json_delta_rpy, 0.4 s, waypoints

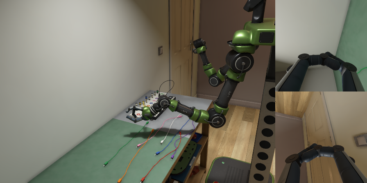R 539 -507 1143, 57 -63 -53, 78 62 9, 0, tips 0 -17 145, 12 -21 97, -12 20 147. L 649 533 975, 87 49 0, -10 18 -98, 0, tips 0 18 146, 12 21 98, -12 -20 146. Base. Camera -52 1500 1624, 50 -78 -39, -85 -52 -7

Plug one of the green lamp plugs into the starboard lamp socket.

{"right": {"position": {"x": 0.0, "y": 0.2, "z": 0.0}, "thumb": {"thumb_x": 0.0, "thumb_y": 0.0, "thumb_z": -0.3}, "index": {"index_x": 0.0, "index_y": 0.1, "index_z": 0.0}, "middle": {"middle_x": 0.0, "middle_y": -0.3, "middle_z": -0.5}}, "left": {"position": {"x": -8.7, "y": 88.9, "z": -0.3}, "rotation": {"roll": -20.9, "pitch": -10.7, "yaw": 20.7}, "thumb": {"thumb_x": 0.0, "thumb_y": 0.6, "thumb_z": -0.2}, "index": {"index_x": 0.0, "index_y": 0.2, "index_z": 0.3}, "middle": {"middle_x": 0.0, "middle_y": -0.3, "middle_z": -0.5}}}
